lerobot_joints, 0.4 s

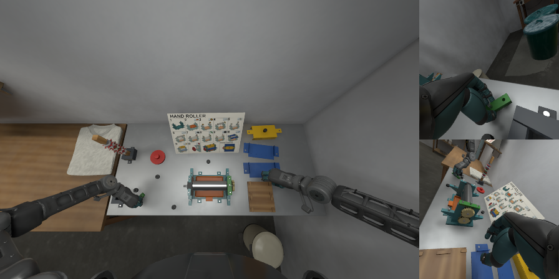R joints 70 92 -123 128 71 -14 -25, 275 -293 1005, 0 1 -100, 54 84 1, 33, tips 15 23 124, 24 70 125, 6 71 125, -10 41 66. L joints 32 69 -97 82 119 -49 -144, 181 425 821, 0 0 -100, 63 77 0, 17, tips 14 -30 124, 23 -62 126, 6 -62 125, -10 -40 62. Torso joints 584. Base. Head 0 69. Camera 216 0 1722, 36 0 -93, 0 -100 0
{"right_j1.pos": 69.9, "right_j2.pos": 92.2, "right_j3.pos": -122.8, "right_j4.pos": 128.0, "right_j5.pos": 71.2, "right_j6.pos": -14.2, "right_j7.pos": -25.1, "right_grip.pos": 34, "right_thumb_x.pos": 14.8, "right_thumb_y.pos": 23.0, "right_thumb_z.pos": 124.1, "right_index_x.pos": 23.8, "right_index_y.pos": 70.3, "right_index_z.pos": 125.2, "right_middle_x.pos": 6.4, "right_middle_y.pos": 71.2, "right_middle_z.pos": 124.9, "right_ring_x.pos": -9.8, "right_ring_y.pos": 40.5, "right_ring_z.pos": 66.3, "left_j1.pos": 31.7, "left_j2.pos": 69.4, "left_j3.pos": -97.1, "left_j4.pos": 81.8, "left_j5.pos": 119.0, "left_j6.pos": -49.2, "left_j7.pos": -143.9, "left_grip.pos": 18, "left_thumb_x.pos": 14.3, "left_thumb_y.pos": -29.8, "left_thumb_z.pos": 124.3, "left_index_x.pos": 23.4, "left_index_y.pos": -61.6, "left_index_z.pos": 125.9, "left_middle_x.pos": 6.4, "left_middle_y.pos": -62.5, "left_middle_z.pos": 125.0, "left_ring_x.pos": -10.0, "left_ring_y.pos": -40.1, "left_ring_z.pos": 62.3, "t1.pos": 584.2, "forward.pos": 0.0, "left.pos": 0.0, "turn_left.pos": 0.0, "pan.pos": 0.0, "tilt.pos": 68.8}

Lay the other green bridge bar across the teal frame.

{"right_j1.pos": 69.9, "right_j2.pos": 92.2, "right_j3.pos": -122.8, "right_j4.pos": 128.2, "right_j5.pos": 71.2, "right_j6.pos": -14.3, "right_j7.pos": -25.1, "right_grip.pos": 34, "right_thumb_x.pos": 14.7, "right_thumb_y.pos": 22.6, "right_thumb_z.pos": 124.0, "right_index_x.pos": 23.9, "right_index_y.pos": 70.8, "right_index_z.pos": 125.7, "right_middle_x.pos": 6.4, "right_middle_y.pos": 71.2, "right_middle_z.pos": 124.9, "right_ring_x.pos": -9.8, "right_ring_y.pos": 40.5, "right_ring_z.pos": 66.4, "left_j1.pos": 38.5, "left_j2.pos": 73.2, "left_j3.pos": -99.4, "left_j4.pos": 98.3, "left_j5.pos": 112.2, "left_j6.pos": -44.4, "left_j7.pos": -123.0, "left_grip.pos": 3, "left_thumb_x.pos": 16.3, "left_thumb_y.pos": -44.9, "left_thumb_z.pos": 120.1, "left_index_x.pos": 22.5, "left_index_y.pos": -53.5, "left_index_z.pos": 122.9, "left_middle_x.pos": 6.1, "left_middle_y.pos": -57.2, "left_middle_z.pos": 123.1, "left_ring_x.pos": -9.9, "left_ring_y.pos": -40.6, "left_ring_z.pos": 57.9, "t1.pos": 583.6, "forward.pos": 0.0, "left.pos": 0.0, "turn_left.pos": 0.0, "pan.pos": 0.1, "tilt.pos": 68.8}
